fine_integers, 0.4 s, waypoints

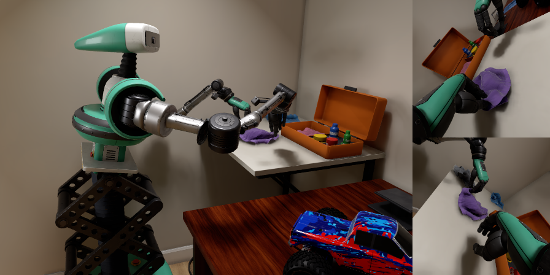R 624 -147 99, 15 11 -98, 32 94 15, 27, tips 15 26 124, 21 68 125, 4 68 125, -13 69 121, -28 71 109. L 607 99 62, 18 -1 -98, -73 67 -14, 0, tips 15 -39 126, 22 -54 127, 3 -53 127, -12 -47 122, -28 -49 109. Base. Camera -102 -1298 498, 33 89 -31, 94 -35 1
62367,-14711,9943,5022,29667,1988,2722,1509,2592,12397,2100,6792,12536,387,6836,12486,-1267,6908,12135,-2766,7114,10924,60722,9858,6172,-12174,27194,-1199,0,1457,-3864,12610,2153,-5388,12665,333,-5334,12667,-1239,-4688,12194,-2798,-4873,10889,0,0,0

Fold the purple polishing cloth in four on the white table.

62228,-14251,9787,4948,29692,1851,2734,1519,2560,12404,2098,6810,12540,384,6842,12483,-1270,6902,12138,-2761,7098,10923,60681,10217,5629,-12350,27211,-1113,0,1546,-5461,12110,2022,-4225,12245,419,-4764,12443,-1238,-4678,12193,-2790,-4870,10890,-6,0,0
